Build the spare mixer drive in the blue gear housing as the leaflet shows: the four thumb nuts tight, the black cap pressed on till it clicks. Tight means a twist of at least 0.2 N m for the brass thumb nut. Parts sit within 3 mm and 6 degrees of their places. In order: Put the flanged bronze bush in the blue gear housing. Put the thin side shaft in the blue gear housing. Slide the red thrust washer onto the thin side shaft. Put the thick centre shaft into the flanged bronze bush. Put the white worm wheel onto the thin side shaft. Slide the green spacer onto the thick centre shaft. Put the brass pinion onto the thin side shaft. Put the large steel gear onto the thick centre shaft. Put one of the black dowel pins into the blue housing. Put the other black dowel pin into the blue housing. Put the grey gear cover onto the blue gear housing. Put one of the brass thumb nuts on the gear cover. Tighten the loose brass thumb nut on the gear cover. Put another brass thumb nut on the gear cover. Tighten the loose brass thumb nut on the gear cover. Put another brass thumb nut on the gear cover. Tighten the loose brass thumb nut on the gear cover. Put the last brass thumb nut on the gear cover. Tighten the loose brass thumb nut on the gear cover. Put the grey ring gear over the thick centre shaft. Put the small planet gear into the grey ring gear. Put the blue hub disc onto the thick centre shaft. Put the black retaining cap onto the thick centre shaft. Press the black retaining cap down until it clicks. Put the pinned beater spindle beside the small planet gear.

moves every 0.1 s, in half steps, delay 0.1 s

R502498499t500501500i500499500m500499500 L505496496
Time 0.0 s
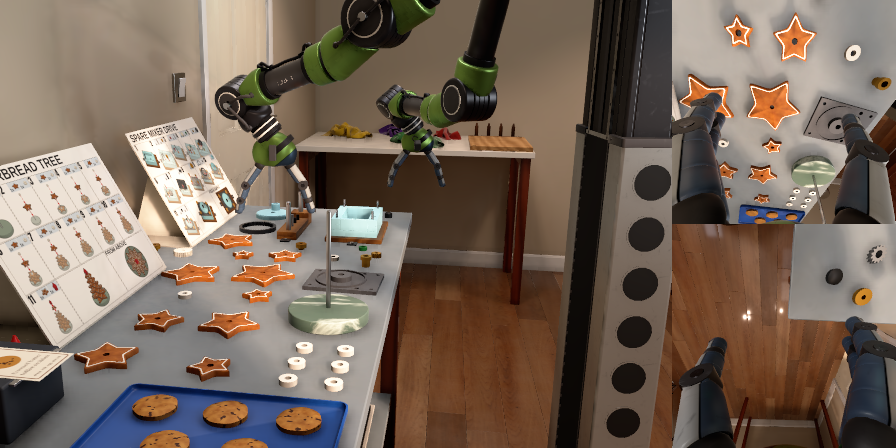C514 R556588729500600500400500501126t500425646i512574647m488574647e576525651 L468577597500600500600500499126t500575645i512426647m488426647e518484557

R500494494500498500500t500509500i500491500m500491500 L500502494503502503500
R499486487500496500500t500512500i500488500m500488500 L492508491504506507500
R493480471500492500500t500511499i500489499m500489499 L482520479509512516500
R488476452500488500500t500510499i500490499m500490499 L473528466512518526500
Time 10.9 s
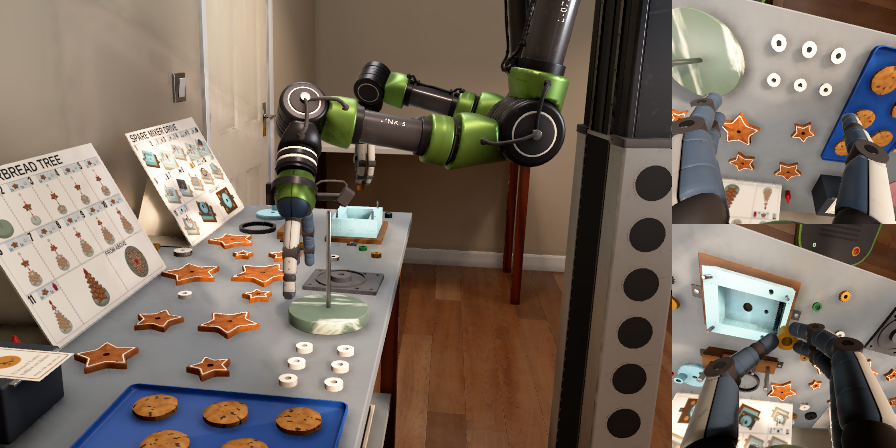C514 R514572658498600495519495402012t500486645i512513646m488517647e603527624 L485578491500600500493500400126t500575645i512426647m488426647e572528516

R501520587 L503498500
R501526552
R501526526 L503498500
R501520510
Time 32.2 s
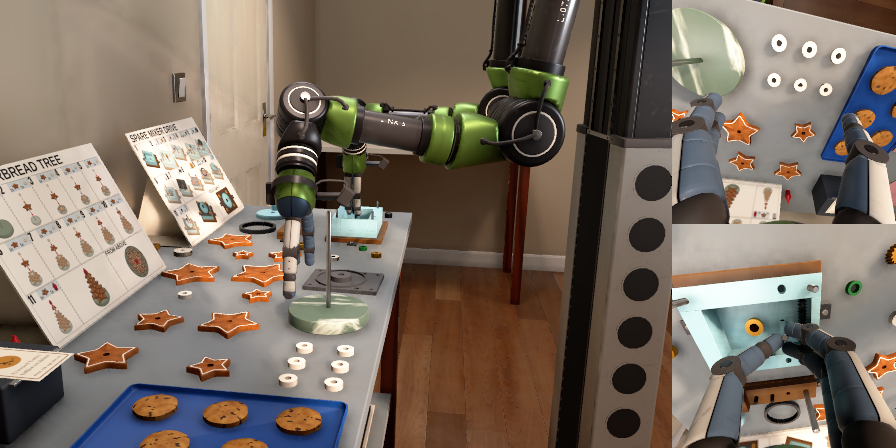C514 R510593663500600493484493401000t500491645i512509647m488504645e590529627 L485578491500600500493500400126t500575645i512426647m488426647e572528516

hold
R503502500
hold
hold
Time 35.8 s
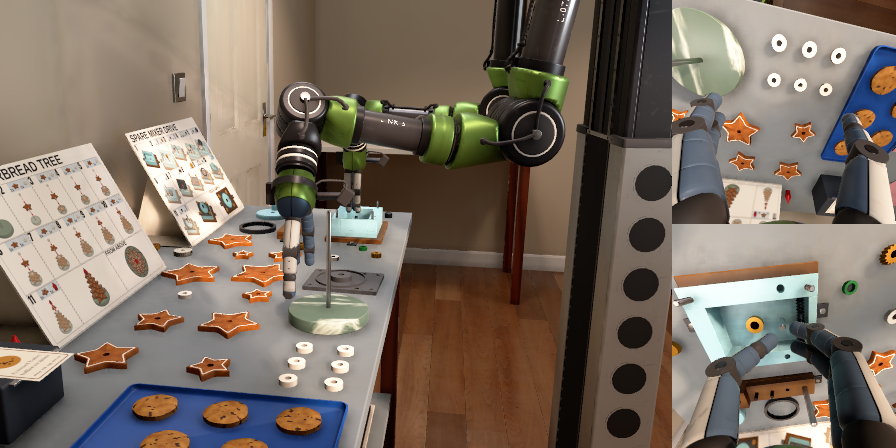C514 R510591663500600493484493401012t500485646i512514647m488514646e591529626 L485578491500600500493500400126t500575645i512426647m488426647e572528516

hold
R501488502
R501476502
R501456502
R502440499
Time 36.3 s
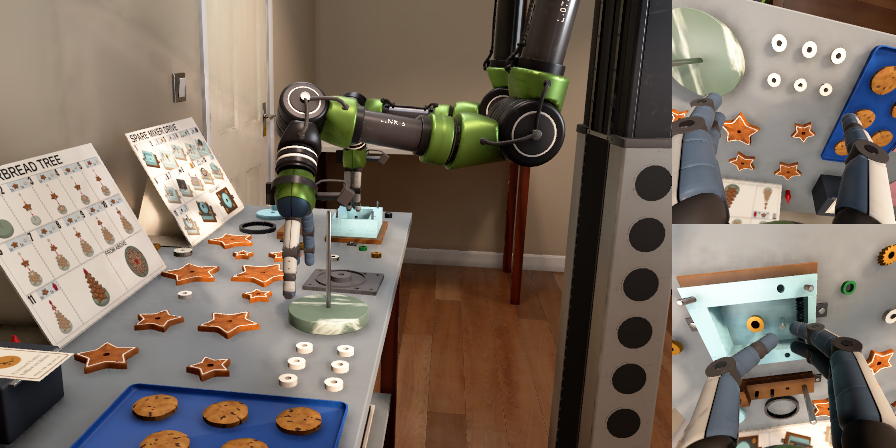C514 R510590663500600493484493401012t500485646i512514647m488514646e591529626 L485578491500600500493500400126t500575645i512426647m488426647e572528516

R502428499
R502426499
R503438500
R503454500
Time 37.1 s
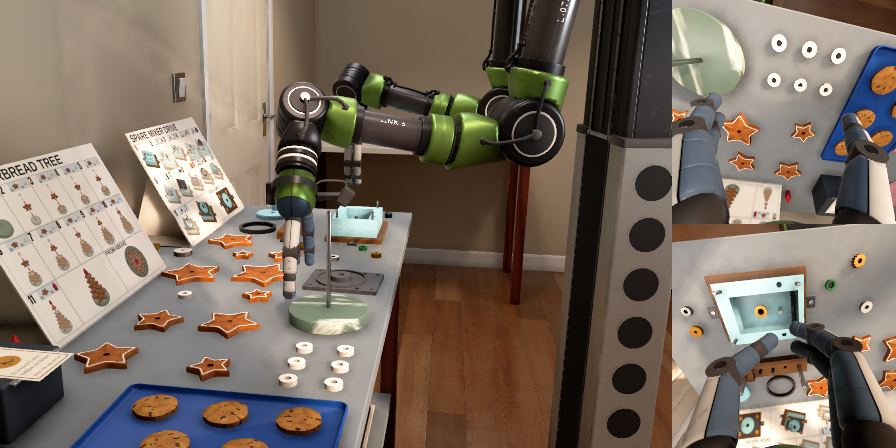C514 R510574663500600493484493401012t500485646i512514647m488514646e590529627 L485578491500600500493500400126t500575645i512426647m488426647e572528516

hold
B503498500
B511493500
B522486500
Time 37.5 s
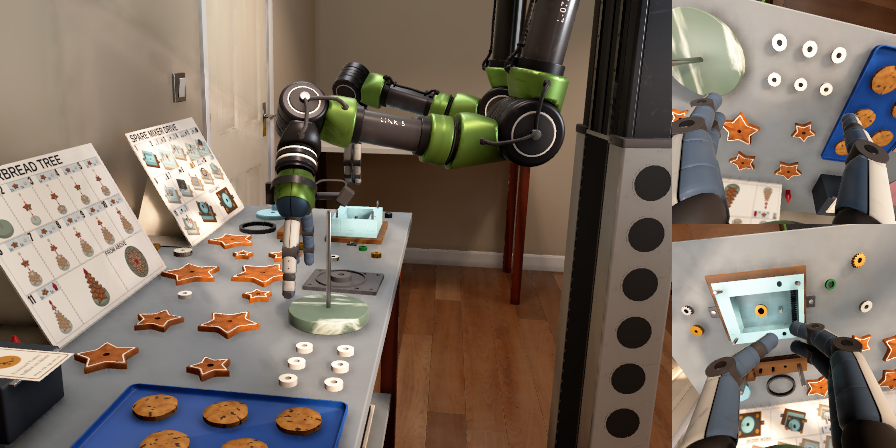C514 R510573663500600493484493401012t500485646i512514647m488514646e590529627 L485577491500600500493500400126t500575645i512426647m488426647e572528516

B532480500
B541474500
B548470500
B552467500
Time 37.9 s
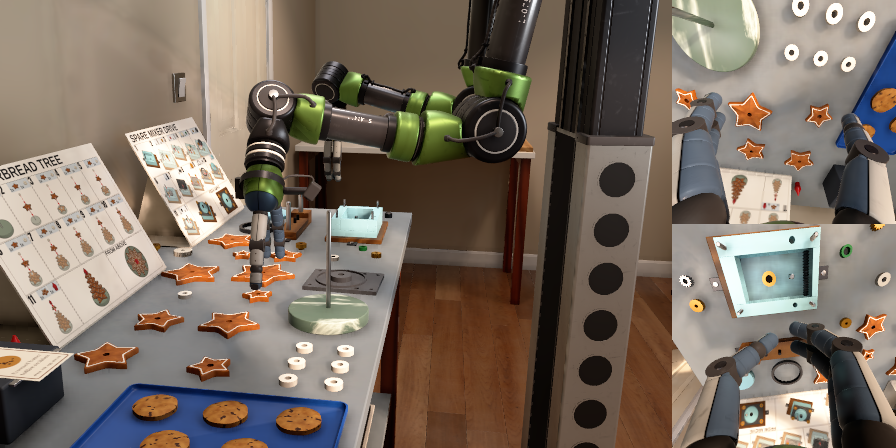C514 R495573673500600493484493401012t500485646i512514647m488514646e577529635 L470577501500600500493500400126t500575645i512426647m488426647e559528524

B552467500
B550469500
B545472500
B538476500
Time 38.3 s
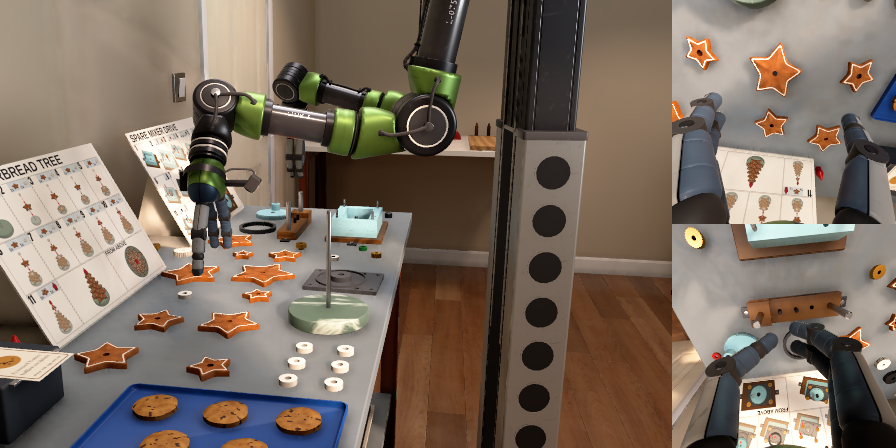C514 R471574688500600493484493401012t500485646i512514647m488514646e554529650 L447578516500600500493500400126t500575645i512426647m488426647e537528539

B529481500
B519488500
hold
hold
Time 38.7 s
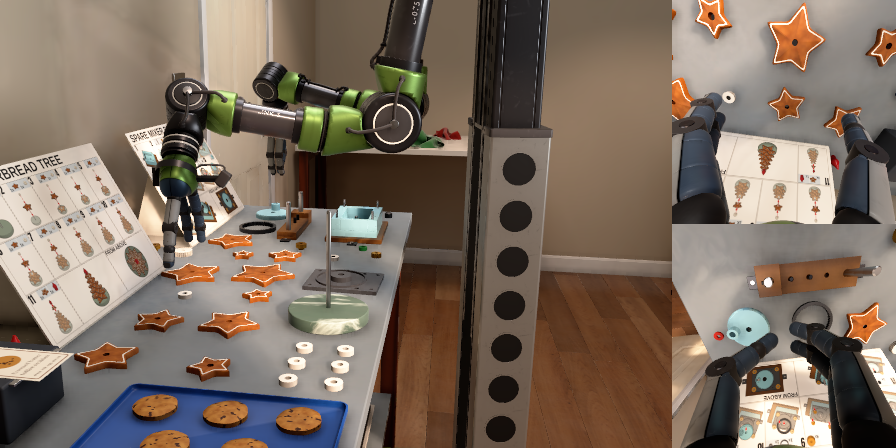C514 R460574695500600493484493401012t500485646i512514647m488514646e542529658 L435578523501600500493500400126t500575645i512426647m488426647e524528547

hold
hold
hold
hold
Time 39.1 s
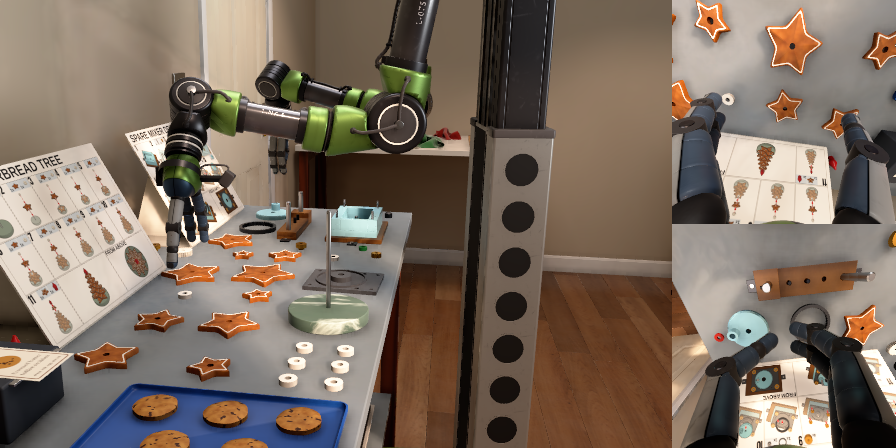C514 R462573694500600493484493401012t500485646i512514647m488514646e542529658 L437577522500600500493500400126t500575645i512426647m488426647e524528547

hold
hold
hold
hold
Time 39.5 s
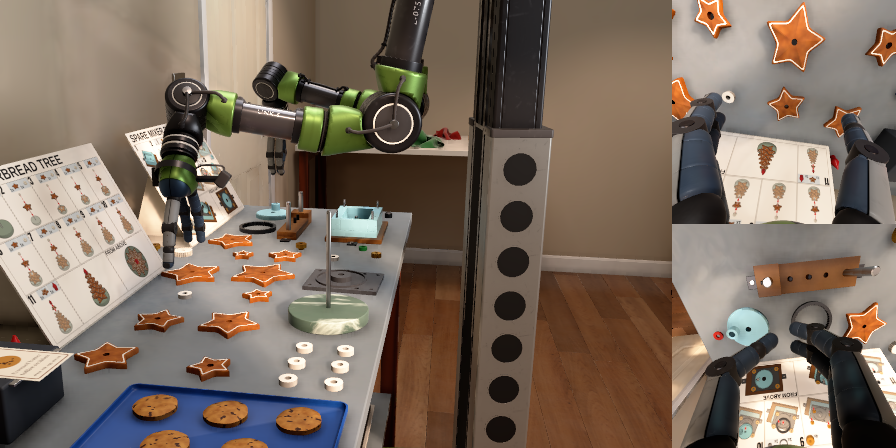C514 R461574695500600493484493401012t500485646i512514647m488514646e541529658 L436578523500600500493500400126t500575645i512426647m488426647e523528547

hold
hold
hold
R499496511500506500500t500496500i500503500m500504500
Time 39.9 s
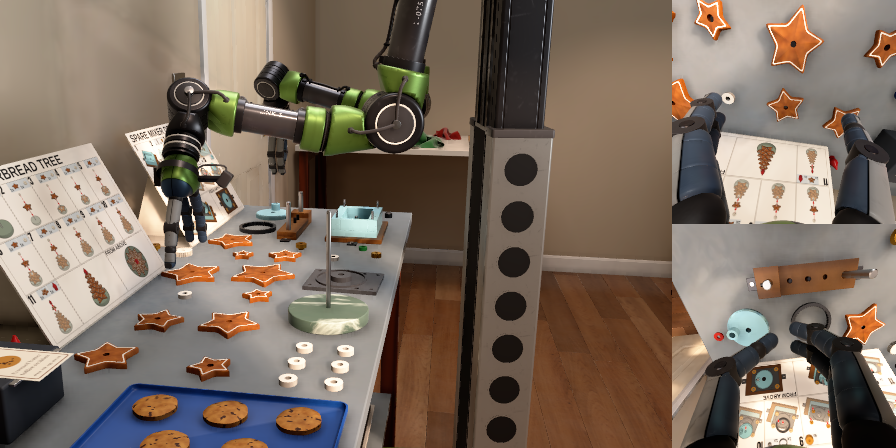C514 R461573694500600493484493401012t500485646i512514647m488514646e541529658 L436578522500600500493500400126t500575645i512426647m488426647e523528547

R500490521500514500500t500494500i500506500m500506500
R496490541500526500500
R492494558501540502500
R489504573501556502500
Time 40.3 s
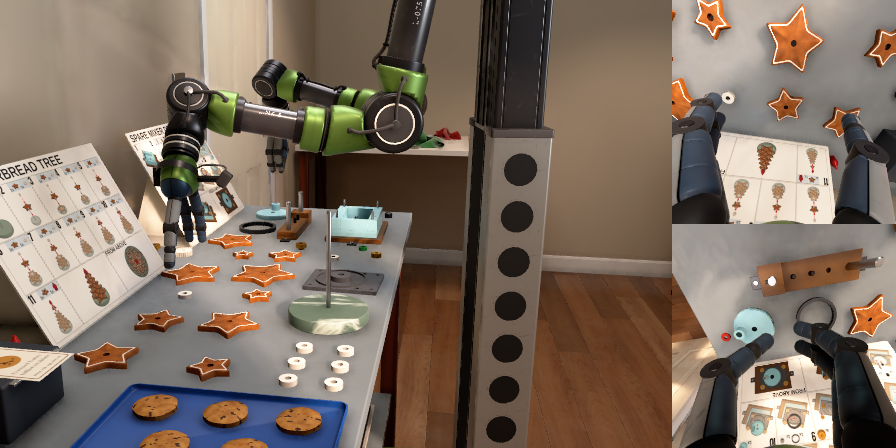C514 R460572698499600493476493403023t500479646i512519647m488519646e539529659 L436578522500600500493500400126t500575645i512426647m488426647e523528547

R487510583501572502500
R487518588501584502500
R485522590504590502500
R487530588508592509500
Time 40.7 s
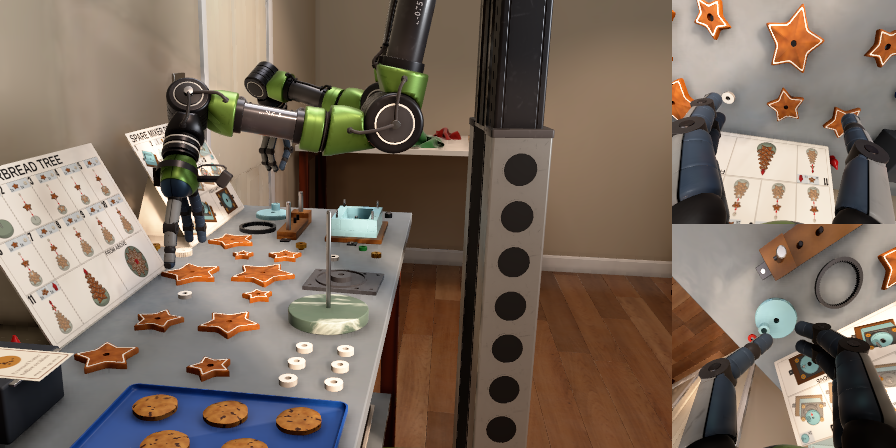C514 R458575712496600494440493420024t500479646i512520647m488520647e529528663 L436578523500600500493500400126t500575645i512426647m488426647e523528547

R488536587510592515500
R490546583511592519500
R492556579507592517500
R493566568502588511500
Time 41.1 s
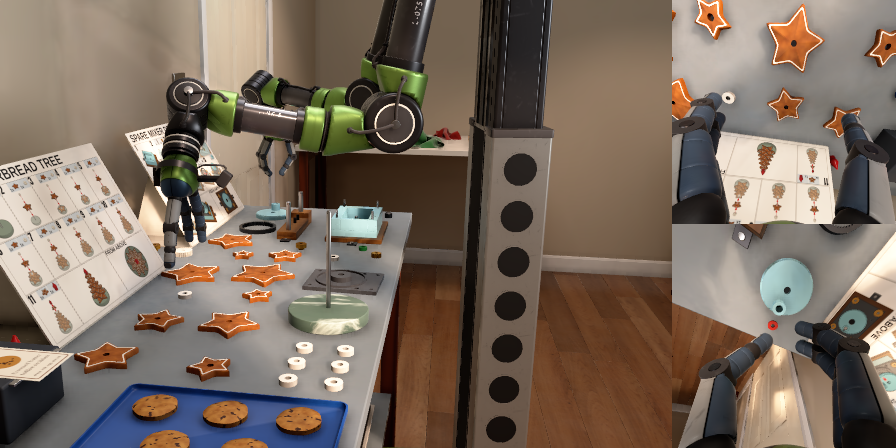C514 R455581726487599503409490460024t500479646i512520647m488520647e521526670 L436578523500600500493500400126t500575645i512426647m488426647e523528547

R494570553497580505500
R495568534493564498500
R496560520491548492500
R499544508491530489500
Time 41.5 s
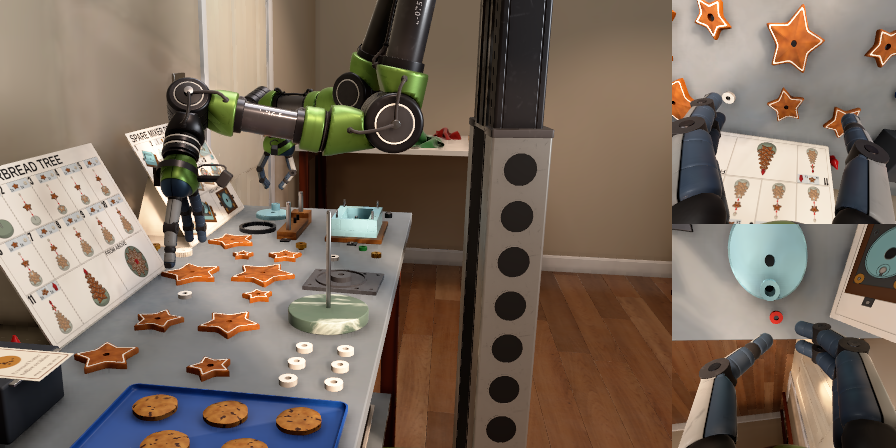C514 R454593734487599507401487502024t500479646i512520647m488520647e513523678 L436578523500600500493500400126t500575645i512426647m488426647e523528547

R501530504492518488500
R503518500494508490500
R502508499496504493500
hold
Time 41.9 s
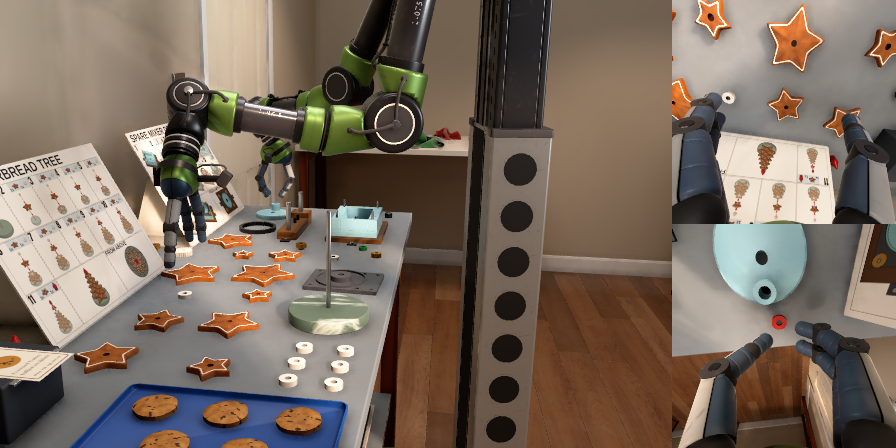C514 R454598735494600504401494513024t500479646i512520647m488520647e507519684 L436578523500600500493500400126t500575645i512426647m488426647e523528547

R502500499
hold
hold
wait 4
R504506499496502495500
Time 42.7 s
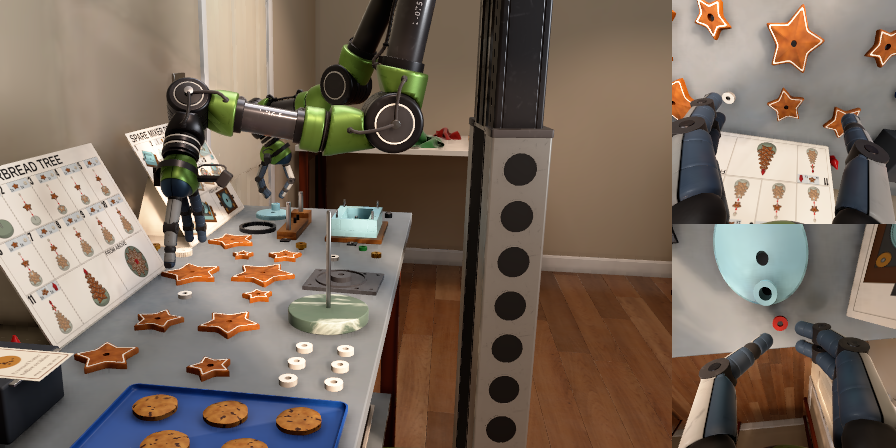C514 R454599735495600503401495513024t500479646i512520647m488520647e505519685 L436578523500600500493500400126t500575645i512426647m488426647e524528547

R504514499493504492500
R504528499493504492500
R504536499
R504536499497502497500
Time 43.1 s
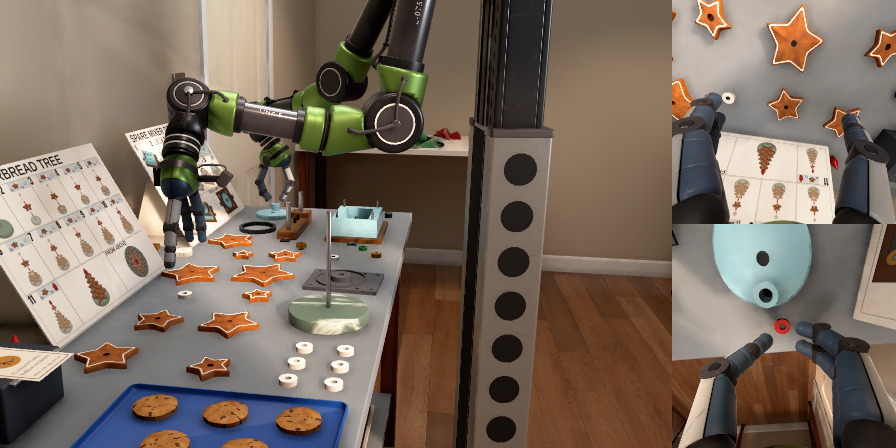C514 R454602735499600501401499515024t500479646i512520647m488520647e503517687 L436578523500600500493500400126t500575645i512426647m488426647e523528547

R503528497
R503518497
R503510497
hold
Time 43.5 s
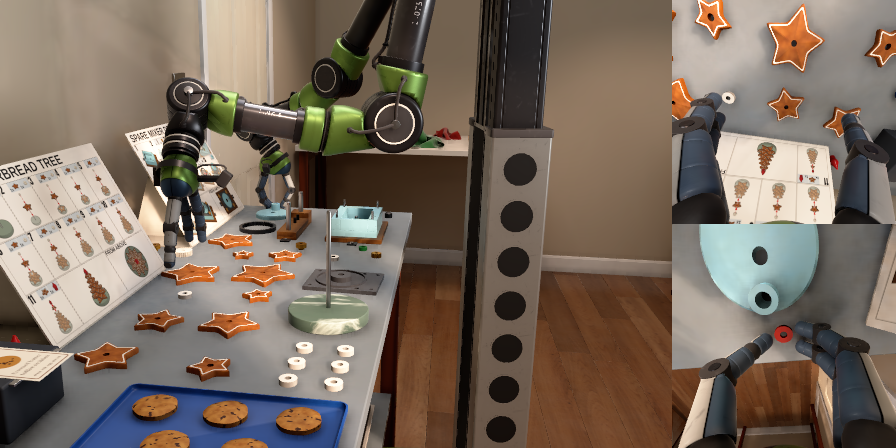C514 R454606735500600500401500516024t500479646i512520647m488520647e500514690 L436578523500600500493500400126t500575645i512426647m488426647e524528547

hold
hold
Rt500505500i500494500m500496500
Rt500506500m500495500
Ri500494499m500495500
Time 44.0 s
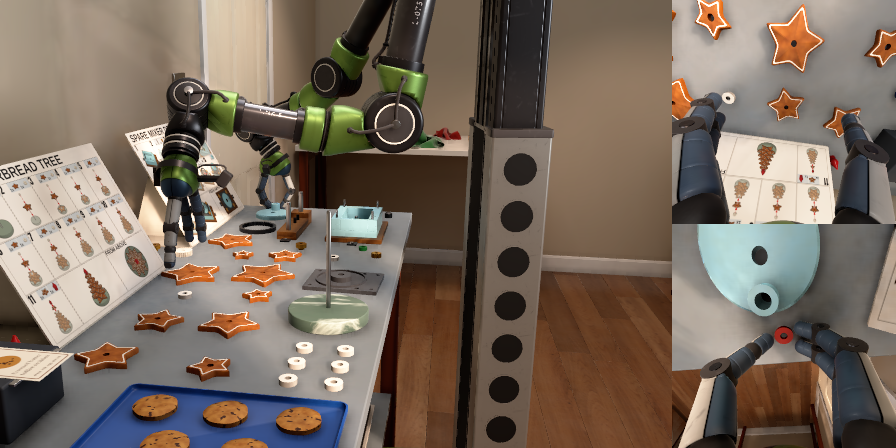C514 R454607735500600500401500516020t500481646i512518647m488518647e499514690 L436578523500600500493500400126t500575645i512426647m488426647e524528547

Rt500506500i500493499m500495500
Rt500506500m500495500
Rt500506500i500495500m500495500
Rt500506500i500495500m500495500
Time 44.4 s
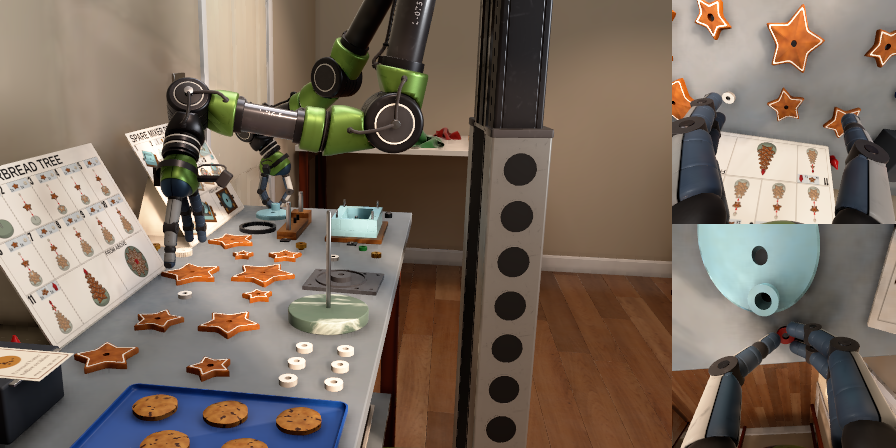C514 R454607735500600500401500516006t500488646i512511647m488512647e499514690 L436578523500600500493500400126t500575645i512426647m488426647e524528547

Rt500506500i500501500m500495500
Rt500503498i500498499m500498499
Rt500504497i500496498m500496498
hold
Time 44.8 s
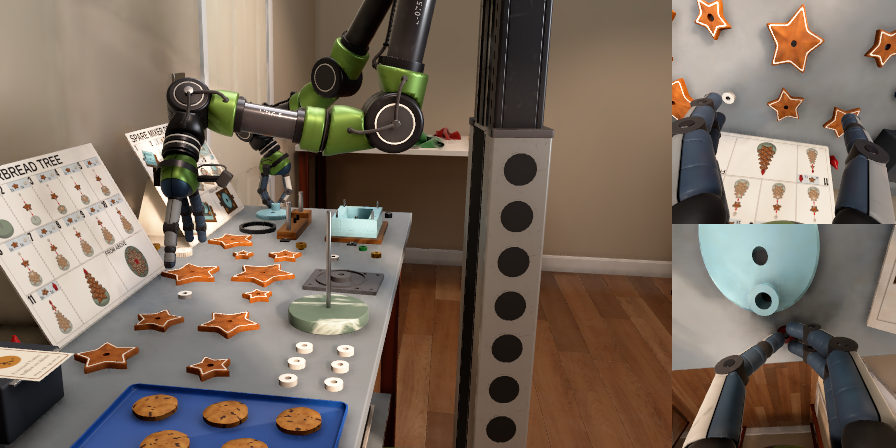C514 R454607735500600500401500516002t500492646i512511647m488511647e499514690 L436578523500600500493500400126t500575645i512426647m488426647e524528547

R502498499t500503499i500497499m500498499
R502496499
R502490499t500503499
R502486499
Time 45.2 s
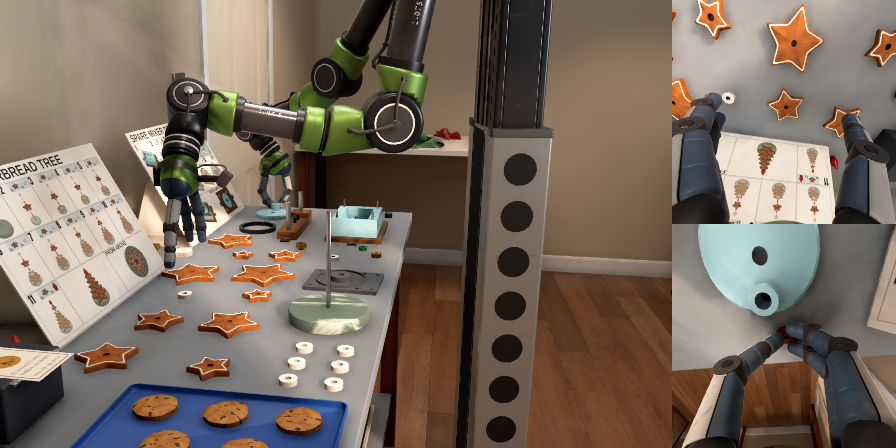C514 R454607735500600500401500516002t500492645i512511647m488511647e499514690 L436578523500600500493500400126t500575645i512426647m488426647e523528547

R502480499
R504474499i500496498m500497498
R503468500503498503500
R504466499504498505500
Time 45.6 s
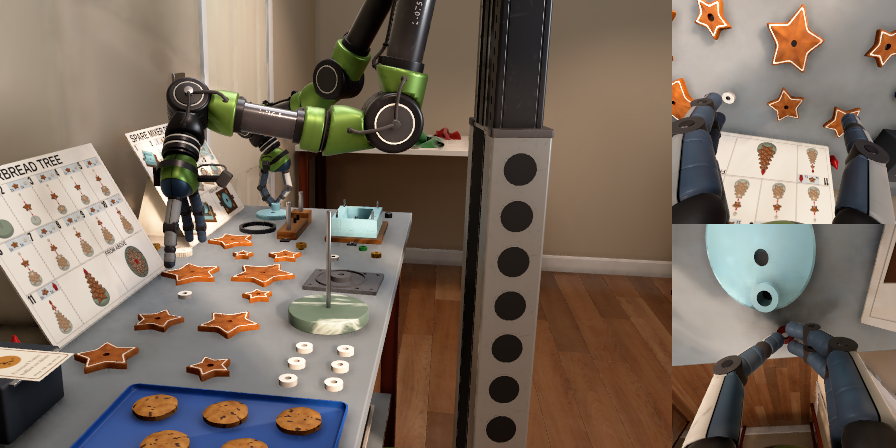C514 R454604735500600500401500515002t500491645i512510647m488510646e501515689 L436578523500600500493500400126t500575645i512426647m488426647e524528547

R503468497508496509500t500504498
R503468497509494513500
R503474497509494513500
R503480497506496510500
